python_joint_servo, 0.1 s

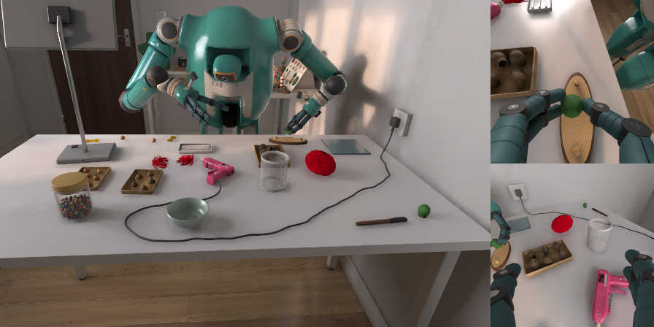R joints 29 34 -15 128 68 -62 66, 417 -30 171, 31 85 -42, 94 -34 0, 126, tips 0 -75 146, 12 74 147, -12 74 147. L joints -11 49 14 133 -90 84 -162, 232 249 64, 0 -67 -74, -100 6 -5, 20, tips 0 19 145, 12 -16 146, -12 -19 147. Torso joints 442. Base. Camera 1375 54 452, -90 2 -43, 0 100 3
right.servo_j([0.506, 0.598, -0.254, 2.239, 1.191, -1.080, 1.146])
right.gripper.move(0.126)
right.move_thumb(0.000, -0.075, 0.146)
right.move_index(0.012, 0.074, 0.147)
right.move_middle(-0.012, 0.074, 0.147)
left.servo_j([-0.186, 0.855, 0.244, 2.322, -1.562, 1.462, -2.828])
left.gripper.move(0.020)
left.move_thumb(0.000, 0.019, 0.145)
left.move_index(0.012, -0.016, 0.146)
left.move_middle(-0.012, -0.019, 0.147)
torso.move(0.442)
base.move(0.000, 0.000, 0.000)

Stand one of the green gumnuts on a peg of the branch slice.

left.servo_j([-0.185, 0.852, 0.239, 2.329, -1.568, 1.459, -2.821])
left.gripper.move(0.005)
left.move_thumb(0.000, 0.014, 0.143)
left.move_index(0.012, -0.012, 0.145)
left.move_middle(-0.012, -0.015, 0.146)
